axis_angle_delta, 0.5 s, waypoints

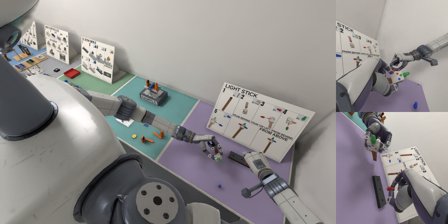R 528 -353 90, 43 4 -90, 52 81 29, 1, tips 17 34 106, 19 55 108, 7 45 63, -10 43 56, -22 42 51. L 462 -222 107, -26 -90 -34, -74 42 -53, 16, tips 14 -24 124, 15 -65 125, 7 -44 66, -10 -42 59, -22 -41 53. Base. Camera 83 -269 810, 48 45 -76, 64 -76 -5

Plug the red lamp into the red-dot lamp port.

right position: -3.4 5.3 1.2; rotation: 0.78 0.20 0.59 22.9; gripper: 0.0; thumb: 0.1 0.7 -0.3; index: 0.1 -0.6 -0.4; middle: 0.0 0.0 0.0; ring: 0.0 -0.1 0.0; little: 0.0 0.0 0.0
left position: -0.6 0.0 -1.1; rotation: 0.58 -0.74 -0.34 14.2; gripper: 0.0; thumb: 0.2 -0.6 -0.1; index: 0.0 0.5 -0.1; middle: 0.0 -0.1 0.0; ring: 0.0 0.0 0.0; little: 0.0 -0.1 -0.1
